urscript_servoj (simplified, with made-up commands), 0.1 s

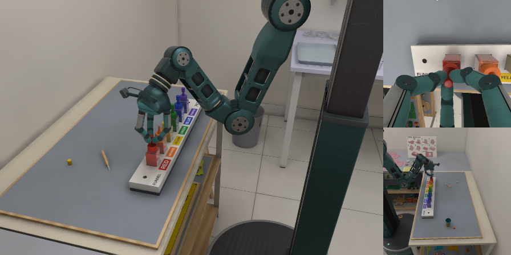R joints -24 11 134 29 -101 158, 383 208 137, 9 14 -99, -44 -88 -16, 5, tips 0 -9 151, 11 6 150, -9 5 150. Torso joints 650. Base. Camera -29 949 706, 30 -79 -54, -93 -36 -1
servoj([-0.4210, 0.1960, 2.3370, 0.5068, -1.7696, 2.7508])
rq_move(247)
set_thumb([0.000, -0.009, 0.151])
set_index([0.011, 0.006, 0.150])
set_middle([-0.009, 0.005, 0.150])
set_torso([0.650])
set_base([0.000, 0.000, 0.0000])

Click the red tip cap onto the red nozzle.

servoj([-0.4212, 0.2010, 2.3234, 0.5063, -1.7772, 2.7539])
rq_move(219)
set_thumb([0.000, 0.013, 0.137])
set_index([-0.019, -0.010, 0.128])
set_middle([0.019, -0.010, 0.128])
set_torso([0.649])
set_base([0.000, 0.000, 0.0001])
